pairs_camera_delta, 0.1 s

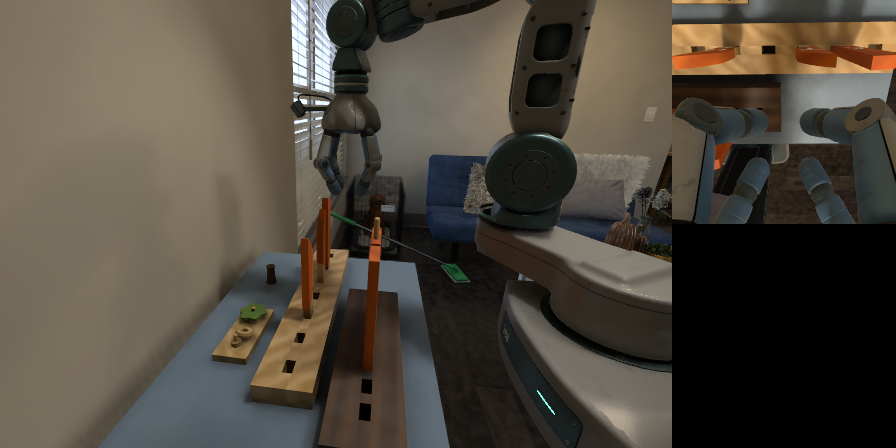R 25 -76 618, -1 94 33, 81 -19 56, 44, tips 0 -31 158, 31 0 158, 0 32 158, -32 0 158. Base. Camera 405, 1 -94 -34

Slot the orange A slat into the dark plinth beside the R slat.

position x=-21 y=-5 z=+51 rotation rx=+0.4 ry=-0.3 rz=+0.4 grip=-1 thumb thumb_x=+0 thumb_y=+0 thumb_z=+0 index index_x=+0 index_y=+0 index_z=+0 middle middle_x=+0 middle_y=+0 middle_z=+0 ring ring_x=+0 ring_y=+0 ring_z=+0 | base forward=+0 left=+0 turn_left=+0.0
